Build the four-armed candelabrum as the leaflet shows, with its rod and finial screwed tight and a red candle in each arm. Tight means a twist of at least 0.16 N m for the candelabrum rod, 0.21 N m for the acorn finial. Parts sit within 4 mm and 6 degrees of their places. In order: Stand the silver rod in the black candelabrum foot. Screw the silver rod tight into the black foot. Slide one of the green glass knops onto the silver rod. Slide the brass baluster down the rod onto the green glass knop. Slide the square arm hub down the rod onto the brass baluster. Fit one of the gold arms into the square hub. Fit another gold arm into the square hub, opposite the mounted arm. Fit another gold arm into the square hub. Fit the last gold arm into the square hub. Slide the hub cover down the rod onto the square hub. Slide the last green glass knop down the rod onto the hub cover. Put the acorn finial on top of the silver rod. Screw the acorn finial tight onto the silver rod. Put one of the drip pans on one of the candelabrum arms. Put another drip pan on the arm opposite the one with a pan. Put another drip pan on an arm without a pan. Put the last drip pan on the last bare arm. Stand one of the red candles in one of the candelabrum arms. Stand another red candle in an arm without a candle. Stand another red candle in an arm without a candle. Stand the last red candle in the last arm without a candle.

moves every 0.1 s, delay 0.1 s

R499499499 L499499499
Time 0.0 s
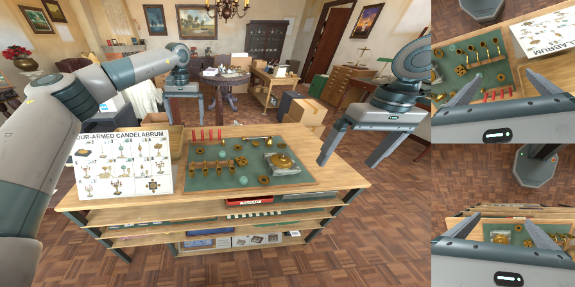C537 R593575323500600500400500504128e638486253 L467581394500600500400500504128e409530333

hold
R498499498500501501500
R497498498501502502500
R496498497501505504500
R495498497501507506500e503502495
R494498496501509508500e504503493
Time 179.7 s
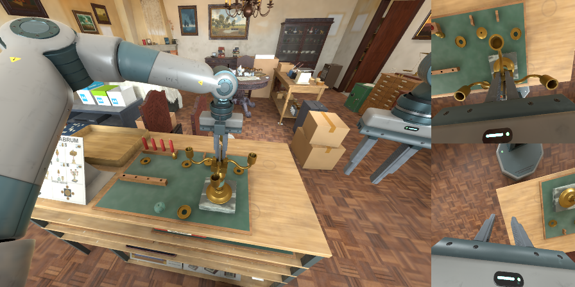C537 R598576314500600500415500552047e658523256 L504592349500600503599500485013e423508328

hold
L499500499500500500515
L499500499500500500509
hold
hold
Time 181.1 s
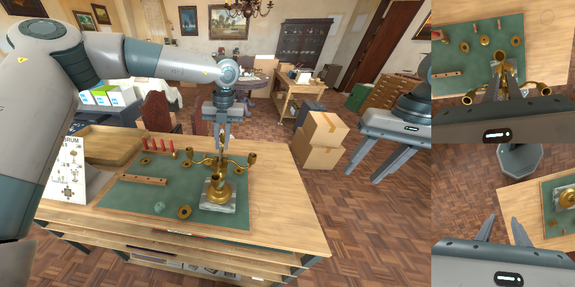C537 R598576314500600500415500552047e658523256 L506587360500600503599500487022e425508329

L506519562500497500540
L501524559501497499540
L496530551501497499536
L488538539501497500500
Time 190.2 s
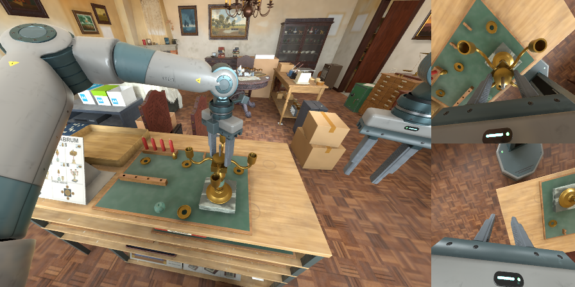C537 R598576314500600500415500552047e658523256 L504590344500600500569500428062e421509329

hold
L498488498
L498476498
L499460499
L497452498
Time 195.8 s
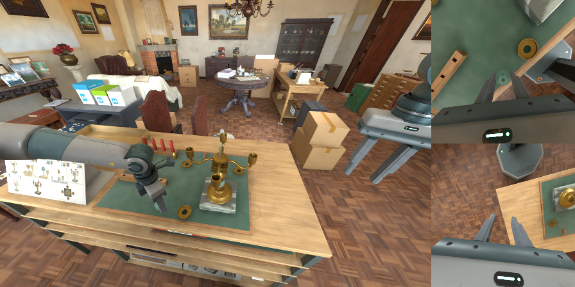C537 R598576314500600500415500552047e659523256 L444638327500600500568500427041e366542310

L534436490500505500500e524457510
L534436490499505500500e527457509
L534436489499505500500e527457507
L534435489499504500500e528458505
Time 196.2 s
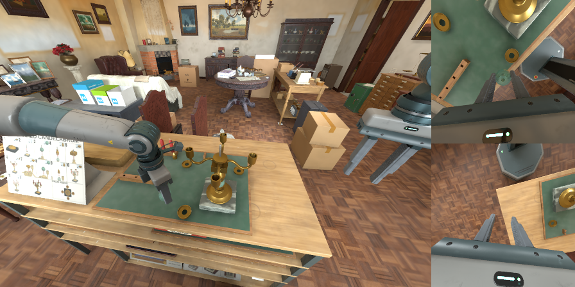C537 R598577314500600500415500552047e658523256 L455617325500600501564501423041e373528313

L534435489500504500500e529458503
L534436490500505500500e529458501
L534437492500505500500e531460500
L536442497500505499500e534466502
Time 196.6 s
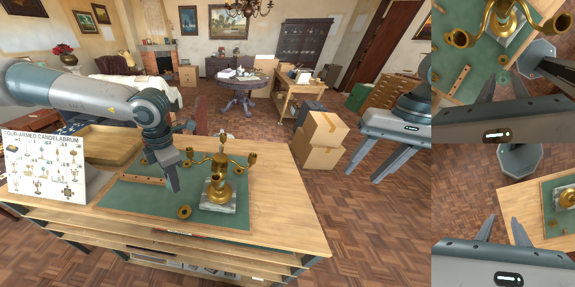C537 R598576314500600500415500552047e658523256 L466596322500600501560501420041e383513314

L538447504500505499500e536471504
L541455515500505499500e540478509
L544463525500505500500e545484513
L547471535500505500500e550490517
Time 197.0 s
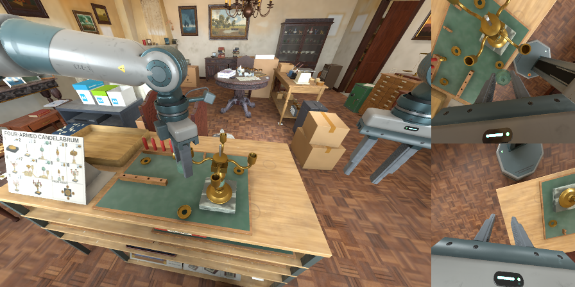C537 R598576314500600500415500552047e658523256 L479578323500600501555501417041e394502315

L549476541500505500500
L548480543501505500500
L544484541501504499500
L531495530
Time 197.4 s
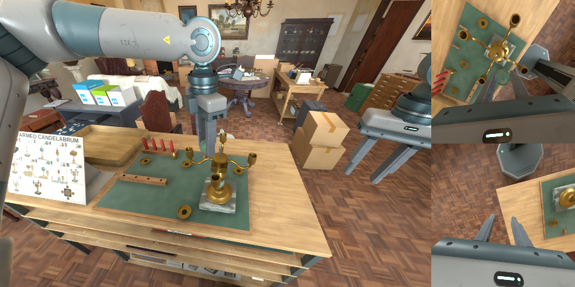C537 R598577314500600500415500552047e658523256 L495569335499600499550500414041e411500321

L518506518501502499500
L507509507
L501506502
L499501500501500500500
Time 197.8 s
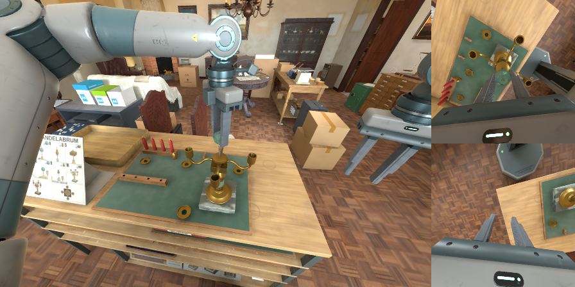C537 R597577314500600500415500552047e658523256 L503569343500600500548500412041e420502324

L499500499
hold
hold
hold
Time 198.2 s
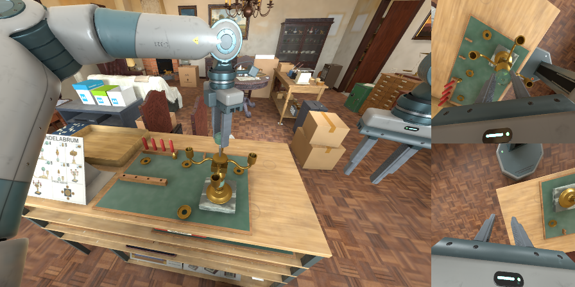C537 R598576314500600500415500552047e658523256 L504570344500600500548501412041e421502325

hold
L497499498
hold
hold
hold
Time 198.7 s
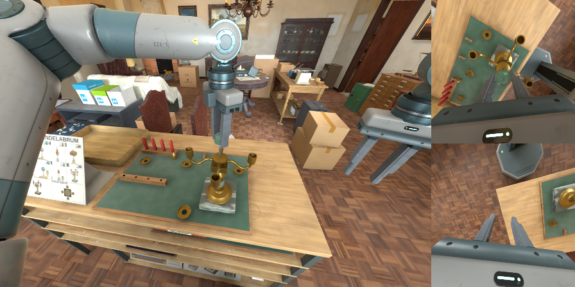C537 R598577314500600500415500552047e658523256 L503570344500600501548501412041e420502324

L499502499
L499505499
L498508499
L498509499
hold
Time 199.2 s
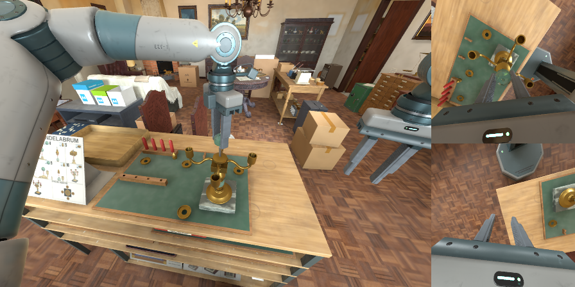C537 R598577314500600500415500552047e658523256 L504571344500600501548501412041e420503325

L499503499
hold
hold
hold
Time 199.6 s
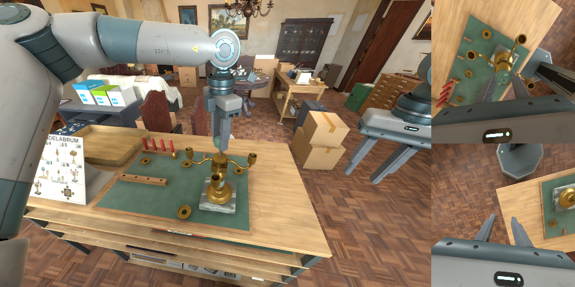C537 R598577314500600500415500552047e658523256 L503573344500600500548501412041e420504325

L498508499
L498517499
L498526499
L499527499e501511506
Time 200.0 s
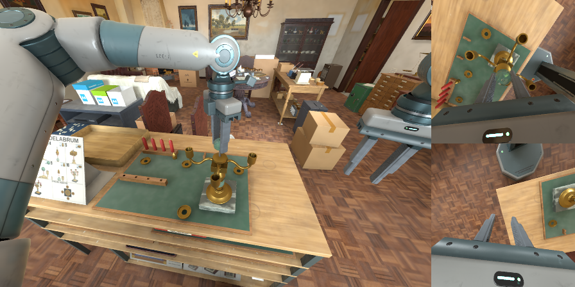C537 R598577314500600500415500552047e658523256 L503577344500600501548501412041e420505326

L499522499
L499514499
L499507498
hold
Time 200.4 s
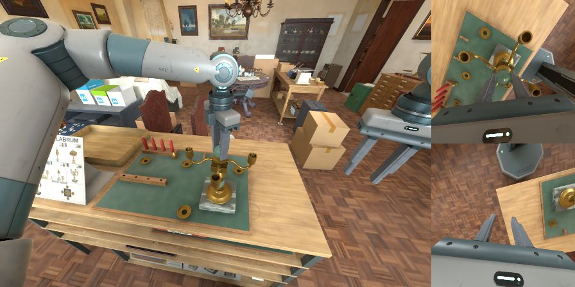C537 R598577314500600500415500552047e658523256 L503584344500600500548501412041e420508327

hold
hold
L499501499500500500514
L499501499500500500513
hold
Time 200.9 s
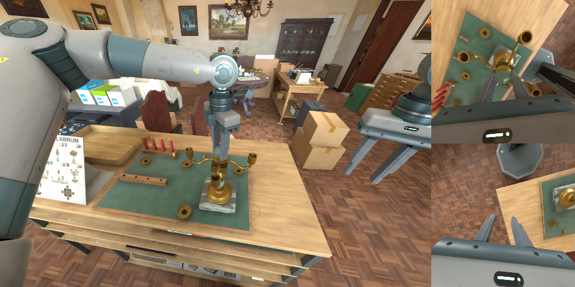C537 R598577314500600500415500552047e658523256 L503584344500600501548501412047e420508328

hold
hold
hold
L499489499
L498478499
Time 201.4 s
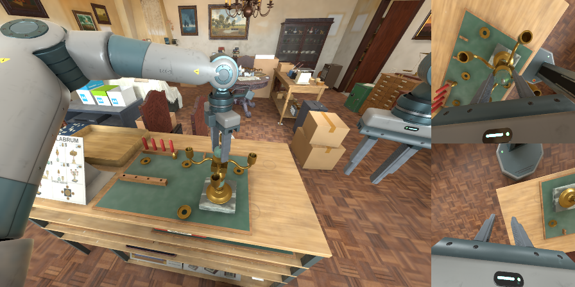C537 R598576314500600500415500552047e658523256 L503584344500600501548501412054e420508328

L494465500500498500500
L486458500500496500500
L468462502500490500500
L451471504500485500500
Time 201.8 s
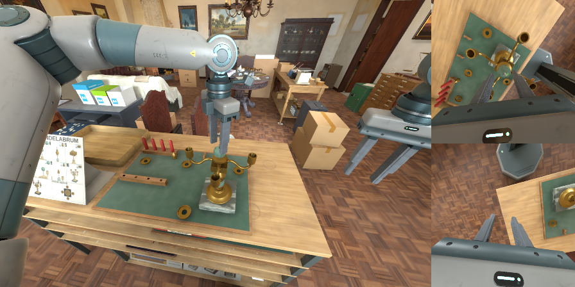C537 R598577314500600500415500552047e658523256 L501574344500600501550501413054e419504325

L439482508500480500500e452495481
L437490512500479500494e452499481
L442500517499478500500e459505485
L450510523499479500500e467511491
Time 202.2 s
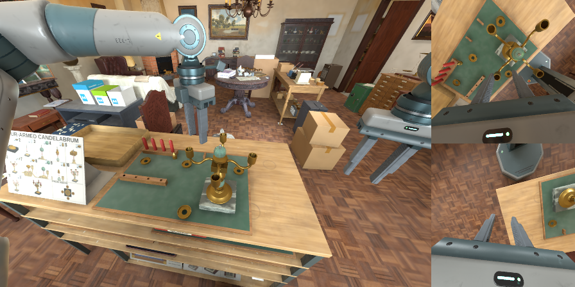C537 R598576314500600500415500552047e658523256 L483568347500600501567500426048e404501319

L458524530500478500500
L464534536500479501500
L468542540500479501500
L470545542500479500500
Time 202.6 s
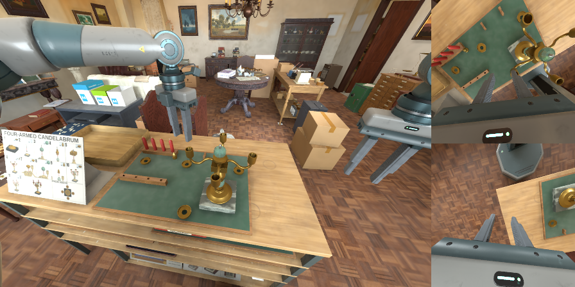C537 R598576314500600500415500552047e658523256 L469576358500600500584500445048e394506317

L471547543501479500500
L472547543501479500500
L472548543501479500500
L472548543501479500500e503527513
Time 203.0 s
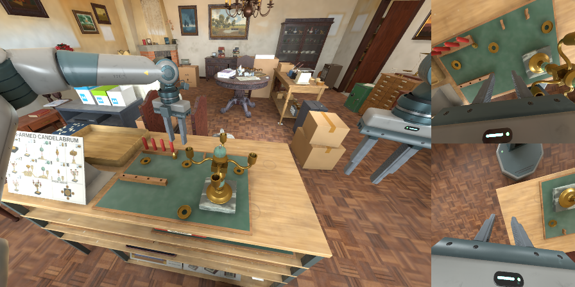C537 R598576314500600500415500552047e658523256 L461589370500600499593500464048e392515321

L472548543501479500500
L472547544501479500500
L473547544501480500500
L473547544501480500500
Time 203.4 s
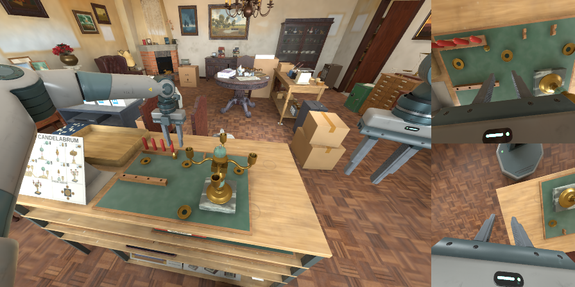C537 R598576314500600500415500552047e658523256 L451607387500600499600499491048e393525325

L473548544502479501500
L473547542502480501500
L477547536501483501500
L482543528501487500500
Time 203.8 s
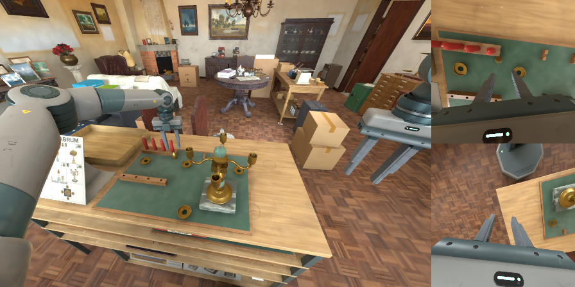C537 R598576314500600500415500552047e658523256 L443621399500600499599500511048e397536330

L490530517501492500500
L495516507
hold
hold
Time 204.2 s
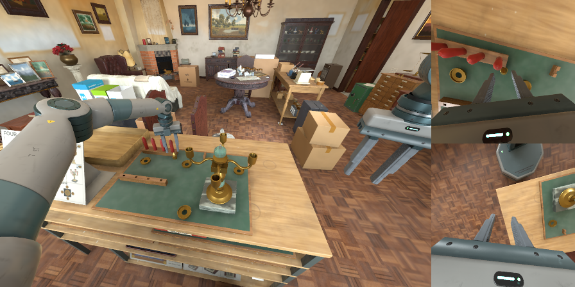C537 R598576313500600500415500552047e658523255 L439633407500600499597500523048e401545333

L500499499501500500500
hold
hold
L500510500
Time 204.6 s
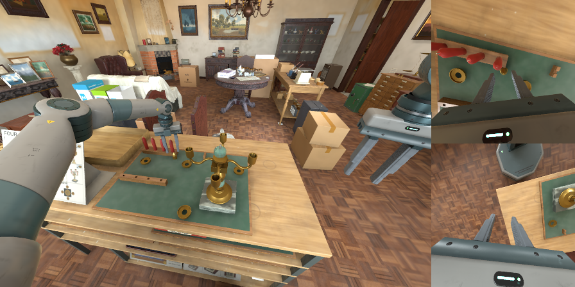C537 R598576314500600500415500552047e658523256 L439633407500600500597500523048e401545333

L501520500
L502529500
L501530500
L500526500
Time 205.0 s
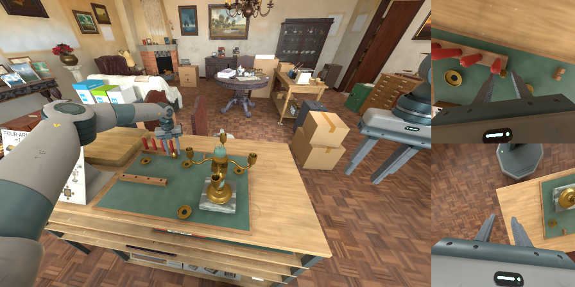C537 R598576314500600500415500552047e658523256 L439640407500600500597500523048e402548333

L499520499
L499511499
hold
hold
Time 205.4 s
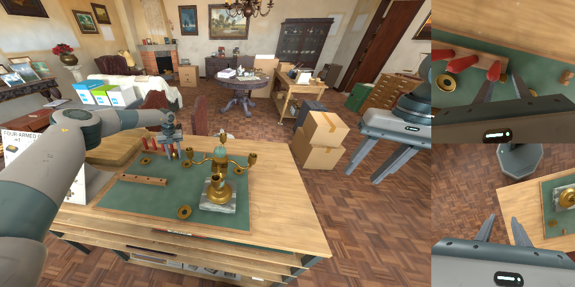C537 R598576313500600500415500552047e658523256 L439646407500600500597500523048e403552334

L500500498500500500460
L500500498500500500460
L499499498500500500461
L499499499
